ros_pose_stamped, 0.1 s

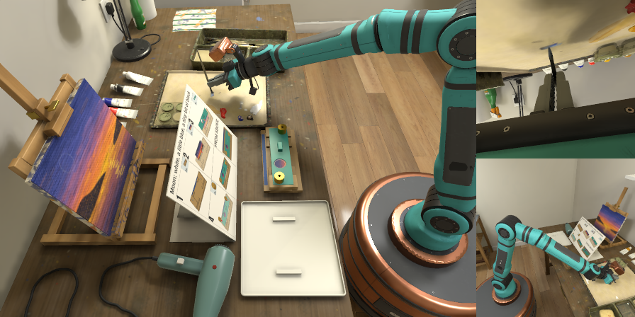R 741 -566 57, 83 -31 -47, 35 94 0, 6. Base. Camera 811 361 763, -10 -62 -78, -98 21 -4
pose: {position: {x: 0.7414, y: -0.5659, z: 0.0572}, orientation: {x: 0.151, y: 0.843, z: -0.090, w: 0.508}}
gripper: {position: 0.0055}
base: {forward: 0.0000, left: 0.0000, turn_left: 0.000}

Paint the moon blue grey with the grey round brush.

pose: {position: {x: 0.7403, y: -0.5703, z: 0.0564}, orientation: {x: 0.151, y: 0.844, z: -0.092, w: 0.507}}
gripper: {position: 0.0000}
base: {forward: 0.0000, left: -0.0001, turn_left: 0.000}
